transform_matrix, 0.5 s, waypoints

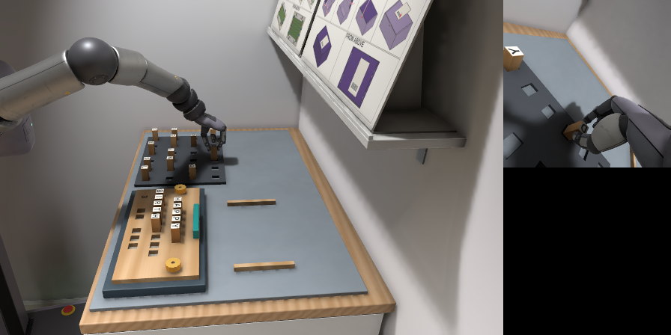R 598 -26 60, 0 0 -100, 99 -16 0, 5, tips 13 25 104, 13 49 105, 6 37 60, -8 34 53. Base. Camera 389 -1061 552, 26 84 -47, 96 -28 3
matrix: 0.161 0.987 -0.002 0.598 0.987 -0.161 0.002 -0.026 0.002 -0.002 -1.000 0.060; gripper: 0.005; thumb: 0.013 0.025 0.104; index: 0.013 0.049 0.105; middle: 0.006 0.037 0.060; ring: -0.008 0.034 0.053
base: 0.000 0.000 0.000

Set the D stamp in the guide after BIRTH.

matrix: -0.251 0.968 -0.004 0.572 0.968 0.251 0.001 -0.073 0.002 -0.003 -1.000 0.126; gripper: 0.000; thumb: 0.014 0.039 0.101; index: 0.015 0.036 0.100; middle: 0.006 0.037 0.055; ring: -0.008 0.034 0.049
